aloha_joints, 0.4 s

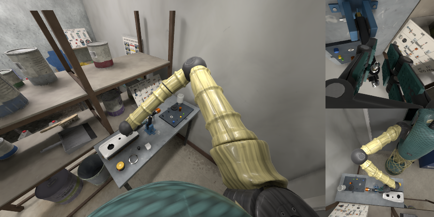R joints 104 16 50 115 51 92 3, 719 -63 153, 64 -46 -62, 77 40 50, 22. Torso joints 761. Base. Head -19 42. Camera 129 -27 800, 70 -24 -67, -32 -95 0
[1.810, 0.279, 0.881, 2.006, 0.890, 1.603, 0.046, 0.19, 0.761, 0.000, 0.000, 0.000, -0.330, 0.731]

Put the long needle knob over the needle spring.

[1.826, 0.275, 0.887, 2.025, 0.912, 1.616, 0.024, 0.33, 0.761, 0.000, 0.000, 0.000, -0.330, 0.730]
